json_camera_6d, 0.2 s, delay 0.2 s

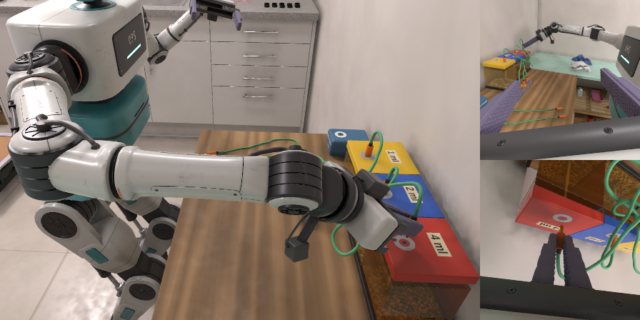R 260 99 568, 77 29 57, -37 -54 76, 12. L -70 -423 1107, 10 63 -77, -96 -14 -24, 128. Base. Camera 603, 1 -82 -58
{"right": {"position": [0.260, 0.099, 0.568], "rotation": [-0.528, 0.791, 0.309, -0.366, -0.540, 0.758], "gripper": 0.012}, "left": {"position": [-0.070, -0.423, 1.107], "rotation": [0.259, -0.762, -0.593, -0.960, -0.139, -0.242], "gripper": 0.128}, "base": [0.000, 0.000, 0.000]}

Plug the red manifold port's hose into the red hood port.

{"right": {"position": [0.260, 0.107, 0.572], "rotation": [-0.528, 0.791, 0.310, -0.366, -0.541, 0.757], "gripper": 0.000}, "left": {"position": [-0.070, -0.423, 1.107], "rotation": [0.259, -0.762, -0.593, -0.960, -0.139, -0.242], "gripper": 0.128}, "base": [0.000, 0.000, 0.000]}
